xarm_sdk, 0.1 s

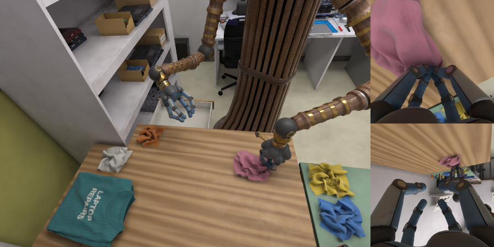R 619 1 1020, 8 88 -47, -68 40 62, 50, tips 0 -35 178, 35 0 179, 0 35 179, -35 0 179. L 442 409 802, 3 2 -100, -77 -64 -3, 1, tips 0 9 179, 10 0 180, 2 -11 179, -9 -2 179. Base. Camera 1010 542 1699, -38 -55 -74, -74 66 -11
right.set_servo_cartesian([618.6, 1.4, 1019.6, 127.2, 38.7, -159.9])
right.set_gripper_position(219)
right.move_thumb(0.0, -34.9, 178.4)
right.move_index(34.8, 0.2, 179.0)
right.move_middle(0.4, 35.1, 178.6)
right.move_ring(-35.3, 0.3, 179.3)
left.set_servo_cartesian([442.2, 408.8, 802.2, -178.0, -0.5, -50.1])
left.set_gripper_position(4)
left.move_thumb(0.0, 9.4, 178.9)
left.move_index(10.0, 0.0, 179.6)
left.move_middle(1.7, -11.1, 179.4)
left.move_ring(-8.6, -1.6, 179.0)
base.move(0.0, 0.0, 0.0)

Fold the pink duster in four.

right.set_servo_cartesian([618.9, 1.4, 1019.4, 127.2, 38.7, -159.9])
right.move_index(35.4, 0.0, 178.8)
right.move_middle(0.4, 35.6, 178.6)
right.move_ring(-35.2, 0.2, 179.3)
left.set_servo_cartesian([429.6, 423.1, 799.2, -178.2, -0.1, -50.0])
left.set_gripper_position(0)
left.move_thumb(0.0, -6.1, 169.2)
left.move_index(-14.7, 0.0, 163.8)
left.move_middle(-0.1, 12.2, 164.5)
left.move_ring(13.9, -0.3, 164.0)
base.move(0.1, 0.1, 0.0)
